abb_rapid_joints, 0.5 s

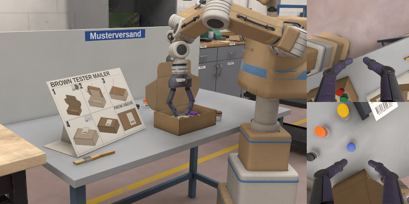R joints 122 45 -131 105 -69 20 -41, 373 -360 158, -6 1 -100, -99 -10 6, 52, tips 0 -35 146, 0 34 146. L joints 114 10 -122 92 -72 22 7, 399 200 152, -6 16 -99, 94 35 0, 25, tips 0 21 146, 0 -21 146. Torso joints 516. Base. Camera 549 1575 548, -3 -97 -25, -100 3 2
T_ROB_R: MoveAbsJ [122.5,44.9,-131.3,104.6,-68.6,19.7,-41.1], vmax, fine, tool0;
T_ROB_R: g_MoveTo 51.9;
T_ROB_R: Set_thumb [0.0,-34.6,145.5];
T_ROB_R: Set_index [0.0,33.9,146.3];
T_ROB_L: MoveAbsJ [113.6,10.5,-121.6,92.2,-72.4,22.4,7.3], vmax, fine, tool0;
T_ROB_L: g_MoveTo 25.0;
T_ROB_L: Set_thumb [0.0,21.0,146.1];
T_ROB_L: Set_index [0.0,-20.6,146.2];
Set_torso [515.6];
Set_base [0.0,0.0,0.0];

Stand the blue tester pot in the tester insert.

T_ROB_R: MoveAbsJ [110.1,45.8,-127.2,98.0,-65.2,9.9,-50.5], vmax, fine, tool0;
T_ROB_R: g_MoveTo 52.0;
T_ROB_R: Set_thumb [0.0,-34.7,145.6];
T_ROB_R: Set_index [0.0,33.5,146.3];
T_ROB_L: MoveAbsJ [113.5,10.5,-121.6,92.2,-72.4,22.4,7.3], vmax, fine, tool0;
T_ROB_L: g_MoveTo 25.2;
T_ROB_L: Set_thumb [0.0,21.3,146.1];
T_ROB_L: Set_index [0.0,-20.9,146.3];
